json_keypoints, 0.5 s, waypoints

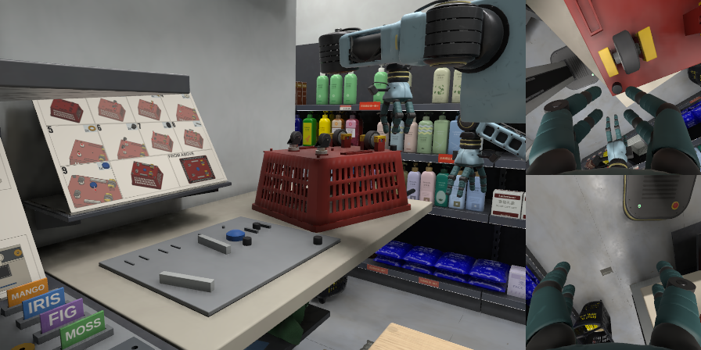R 334 -303 46, 0 0 -100, 0 100 0, 112, tips 19 -66 131, 19 66 131, -19 66 131, -19 -66 131. L 415 -52 245, -2 0 -100, 93 -36 -2, 31, tips 19 24 131, 19 -24 131, -19 -23 131, -19 23 131. Base. Camera -363 887 303, 84 -51 -17, -52 -85 0
{"right": {"points": [333.9, -303.2, 165.9, 333.6, -368.8, 45.7, 333.6, -237.1, 46.0], "thumb": [18.6, -65.8, 131.2], "index": [18.6, 65.7, 131.2], "middle": [-18.6, 65.7, 131.2], "ring": [-18.6, -65.7, 131.2]}, "left": {"points": [417.4, -52.1, 364.9, 438.6, -60.7, 244.4, 391.0, -42.3, 245.5], "thumb": [18.8, 23.5, 131.0], "index": [18.6, -23.7, 131.0], "middle": [-18.6, -23.1, 130.8], "ring": [-18.6, 23.3, 130.9]}, "base": [0.0, 0.0, 0.000]}

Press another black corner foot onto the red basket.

{"right": {"points": [333.9, -301.8, 166.4, 333.6, -367.5, 46.3, 333.6, -235.8, 46.5]}, "left": {"points": [426.9, 166.3, 407.1, 449.0, 152.7, 287.2, 398.1, 156.8, 288.2], "thumb": [18.8, 24.0, 131.0], "index": [18.6, -23.9, 131.0], "middle": [-18.6, -23.3, 130.5], "ring": [-18.6, 22.8, 131.0]}, "base": [0.1, 0.1, 0.000]}
